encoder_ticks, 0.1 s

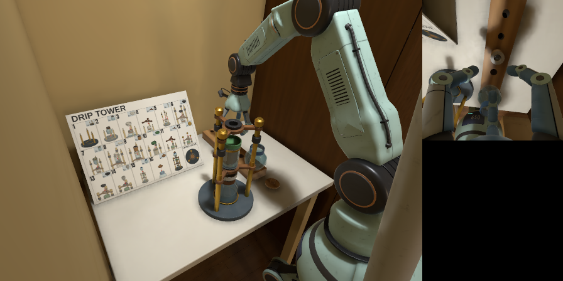R joints 25 22 101 6 49 102, 429 -200 148, -1 1 -100, -65 -76 -1, 59, tips 0 -37 146, 32 18 146, -33 19 146. Torso joints 217. Base. Camera 15 539 659, 48 -67 -56, -80 -60 4
2328,2298,3194,2119,2605,3208,59,0,-37,146,32,18,146,-33,19,146,217,0,0,2048

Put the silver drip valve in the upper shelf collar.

2330,2363,3179,2120,2549,3206,59,0,-37,146,32,18,146,-32,19,146,217,0,0,2048
